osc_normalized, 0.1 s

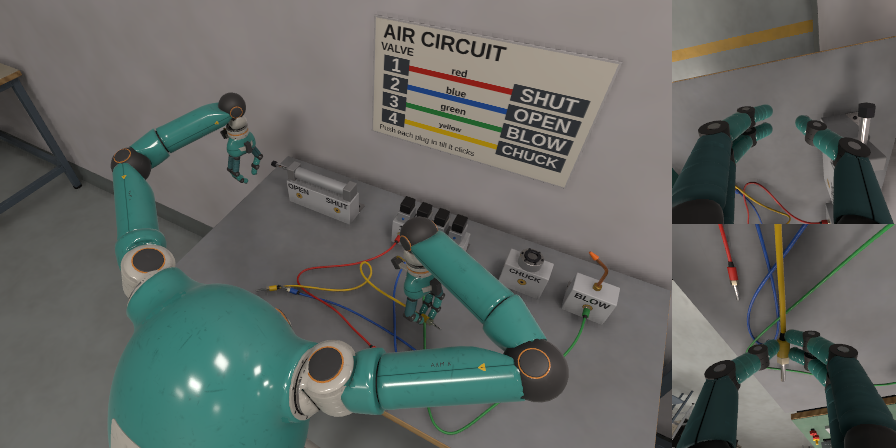R 343 -299 146, -5 -17 -98, 96 -29 0, 6, tips 0 -13 144, 12 9 145, -12 12 146. L 540 360 143, 1 0 -100, 97 -23 0, 25, tips 0 21 146, 12 -20 147, -12 -20 147. Base. Camera -202 -439 1015, 58 38 -72, 52 -86 -4

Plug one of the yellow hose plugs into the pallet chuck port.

[0.000, 0.000, 0.000, 0.000, 0.000, 0.000, 1.00, 0.000, 0.000, 0.000, 0.000, 0.000, 0.000, 0.000, 0.000, 0.000, 0.000, 0.000, 0.000, 0.000, 0.000, 0.000, 0.60, 0.000, 0.000, 0.000, 0.000, 0.000, 0.000, 0.000, 0.000, 0.000, 0.000, 0.000, 0.000]
